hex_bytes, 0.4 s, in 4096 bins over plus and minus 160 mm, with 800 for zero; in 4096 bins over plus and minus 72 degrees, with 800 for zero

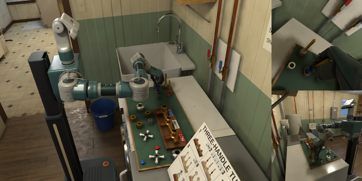R 91 814 1303, 7 100 -1, 100 -7 -1, 1, tips 16 39 124, 24 54 125, 6 56 125, -10 40 60, -21 40 54. Base. Camera 903, -4 55 83, 100 6 0

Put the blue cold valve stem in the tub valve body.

5F3854594800800800FFF80080080080080080080080080080180C7ED7FF8027F4800800800
